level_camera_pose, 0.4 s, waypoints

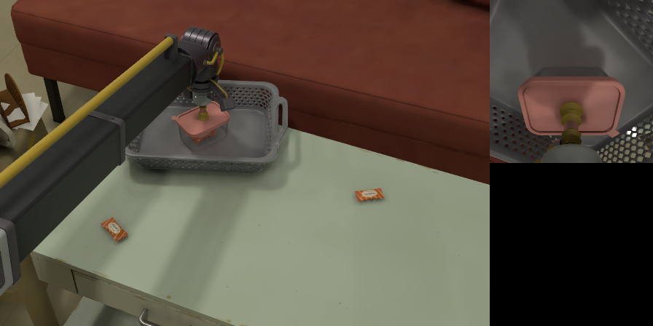R -74 1016 1126, 0 100 0, -64 0 -77, 0. Camera 1504, 1 71 70, 100 -2 0
R482754531500600500436500423000

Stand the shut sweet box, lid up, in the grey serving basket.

R482754532500600500436500423040
